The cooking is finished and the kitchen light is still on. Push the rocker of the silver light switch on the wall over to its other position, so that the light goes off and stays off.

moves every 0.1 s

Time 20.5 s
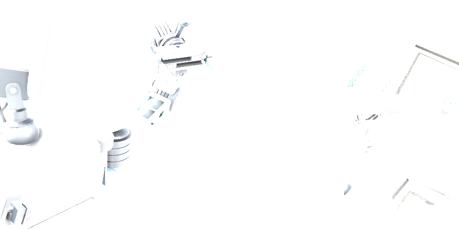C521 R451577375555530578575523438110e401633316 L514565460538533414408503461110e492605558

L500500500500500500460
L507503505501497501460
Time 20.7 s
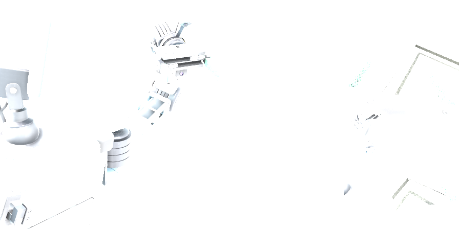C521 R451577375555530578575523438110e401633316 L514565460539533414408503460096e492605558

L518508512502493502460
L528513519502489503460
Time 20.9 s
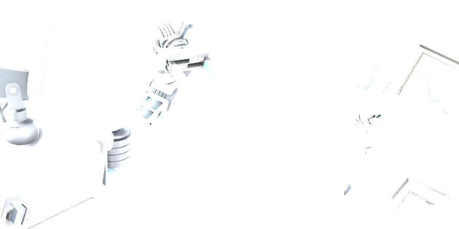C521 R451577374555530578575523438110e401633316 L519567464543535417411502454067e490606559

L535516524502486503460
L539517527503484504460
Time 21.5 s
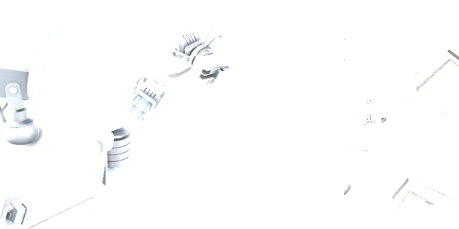C521 R451577375555530578575523438110e401633316 L544578482565545439432498426000e477606563

L537517527503484504500
L537517525503484504500e497490499
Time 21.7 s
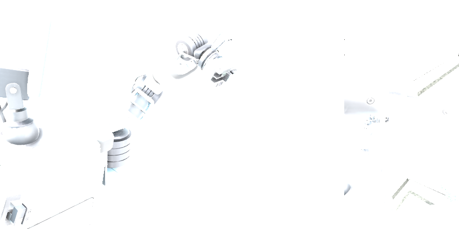C521 R451577375555530578575523438110e401633316 L550581487569548446439498421000e475604564

L537518523504484504500e502489498
L535518520504484504500
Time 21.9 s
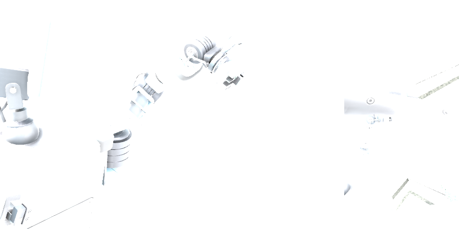C521 R451577375555530578575523438110e401633316 L560586494574552458452499413000e475602563

L532517516503486504500
L527514511502488503500
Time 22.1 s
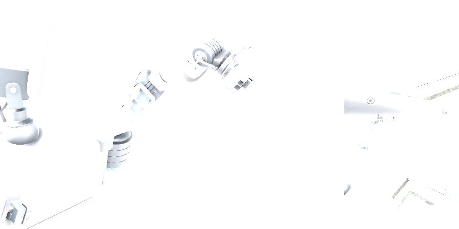C521 R451577375555530578575523438110e401633316 L566590497576555467460499408000e477599562

L521512507502490502500
L514509504502493501500
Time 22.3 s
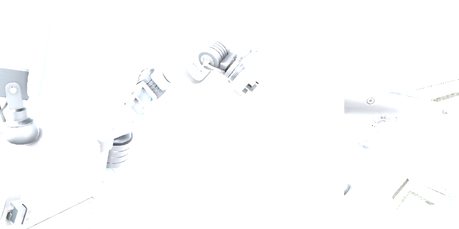C521 R451577375555530578575523438110e401633316 L571592498578557473467500406000e479597562

L506504502
L501500501500499500500
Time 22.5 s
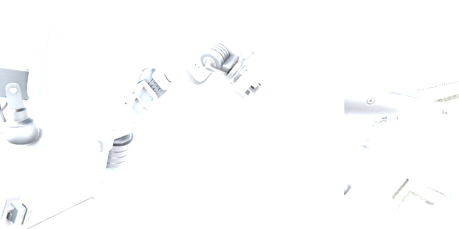C521 R451577375555530578575523438110e401633316 L571593498578557474468500405000e479596561

hold
hold
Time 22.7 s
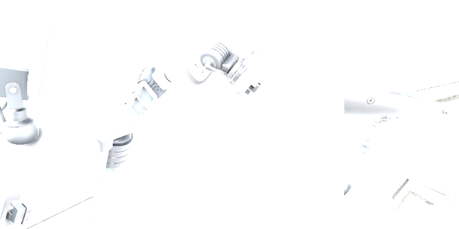C521 R451577375555530578575523438110e401633316 L571593499578557474468500405000e479596561

L507507499
L518517497
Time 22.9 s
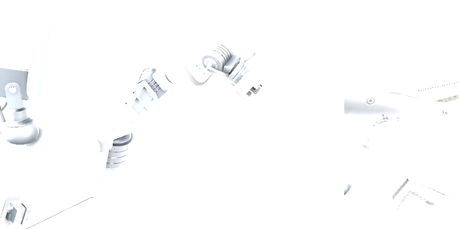C521 R451577375555530578575523438110e401633316 L573595498578557474468500405000e480596561

L525523496
L526524497
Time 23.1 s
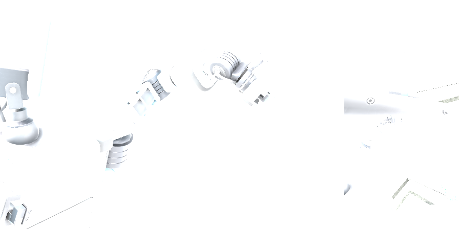C521 R451577375555530578575523438110e401633316 L579600498578557474468500405000e483597560

L522521498
L517517498
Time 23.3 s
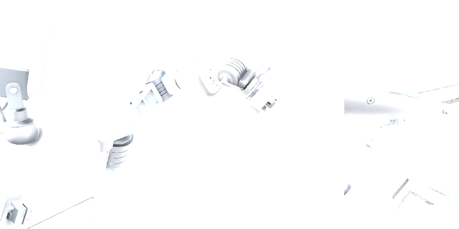C521 R451577375555530578575523438110e401633316 L584605497578557474468500405000e485598560

L513510499
L511504499
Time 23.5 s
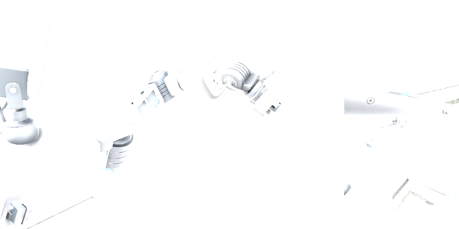C521 R451577375555530578575523438110e401633316 L586606497578557474468500405000e487598559

L509501500
L507500500
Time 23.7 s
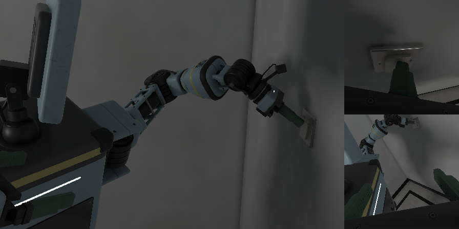C521 R451577375555530578575523438110e401633316 L588607497578557474468500405000e489598558

L505500500
hold
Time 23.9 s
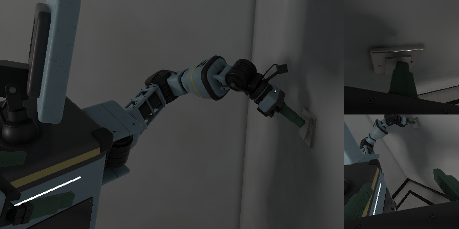C521 R451577375555530578575523438110e401633316 L589607497578557474468500405000e489598558

L493497501
L479494502e484500506
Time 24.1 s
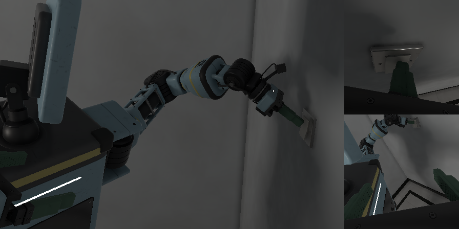C521 R451577374555530578575523438110e401633316 L587606497578557474468500405000e488598558

L477495502
L487497501
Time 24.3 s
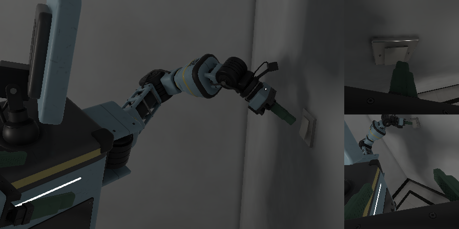C521 R451577375555530578575523438110e401633316 L582605498578557474468500405000e484598560

hold
hold
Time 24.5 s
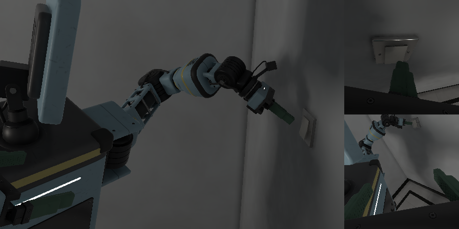C521 R451577375555530578575523438110e402633316 L582605498578557474468500405000e484598560

L501501500
hold
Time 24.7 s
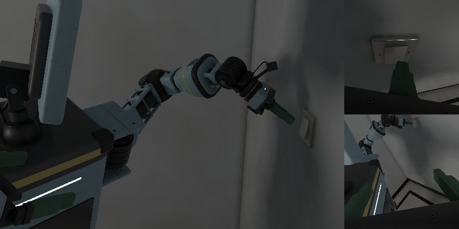C521 R451577375555530578575523438110e402633316 L582605498578557474468500405000e484598560

hold
hold
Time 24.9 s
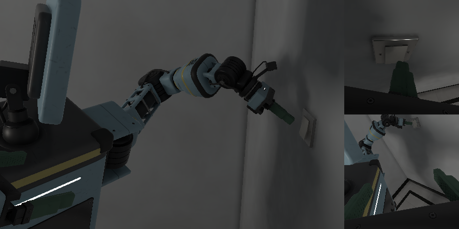C521 R451577375555530578575523438110e401633316 L582605498578557474468500405000e484598560

L500500500
hold
hold
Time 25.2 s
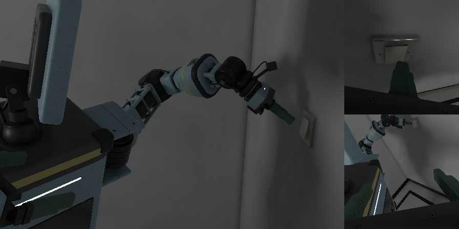C521 R451577375555530578575523438110e401633316 L582605498578557474468500405000e484598560

L487487500499501500540
L474475500499503500540
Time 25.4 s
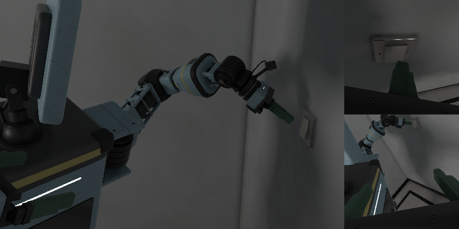C521 R451577375555530578575523438110e402633316 L580603498578557473468500405005e482598560

L468469500499504499540
L467469498499505499540
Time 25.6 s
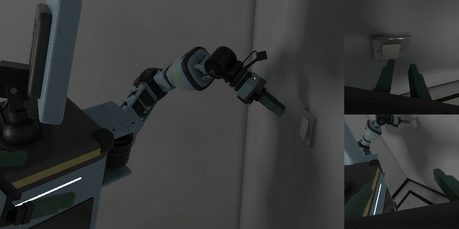C521 R451577375555530578575523438110e401633316 L572596498577556471465499406034e479597561

L467473494499508498540
L468478489498512497540
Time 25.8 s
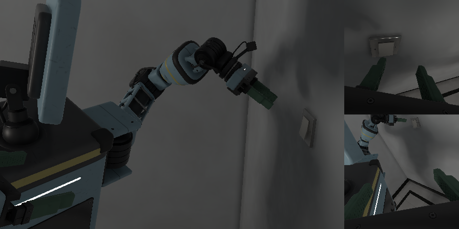C521 R451577375555530578575523438110e401633316 L567591497577555468462499408055e476598562

L470483485497513497540e496513504
L475487485498511498533e501512503
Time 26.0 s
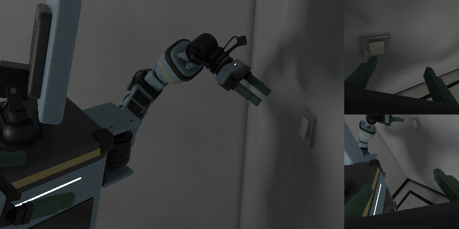C521 R451577375555530578575523438110e401633316 L558585493574552457451498413091e474601563

L485493491499507499500
L496498496
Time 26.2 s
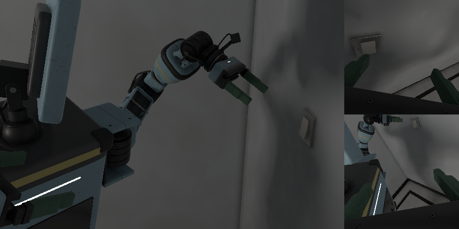C521 R451577375555530578575523438110e401633316 L555584491572551453446498416110e475602563

hold
hold
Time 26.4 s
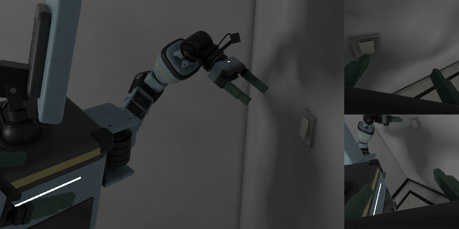C521 R451577375555530578575523438110e401633316 L555584490572551453446498416110e475602563

L500500501
hold
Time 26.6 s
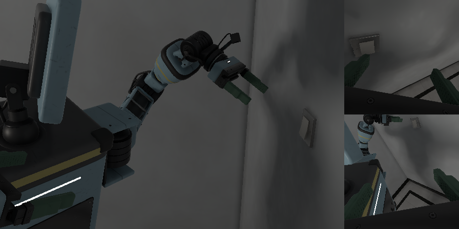C521 R451577375555530578575523438110e401633316 L555584491572551453446498416110e475602563

hold
hold
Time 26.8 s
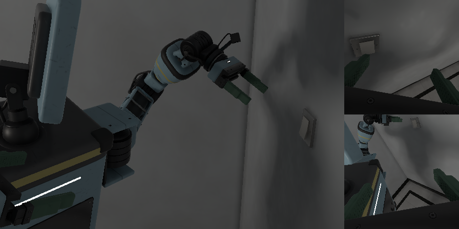C521 R451577375555530578575523438110e401633316 L555584491572551453446498416110e475602563

hold
hold
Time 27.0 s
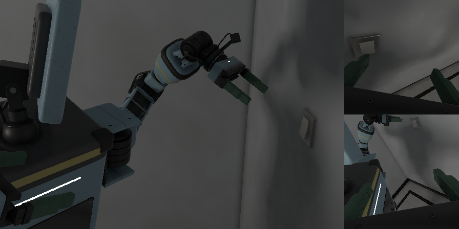C521 R451577375555530578575523438110e401633316 L555584491572551453446498416110e475602563

done
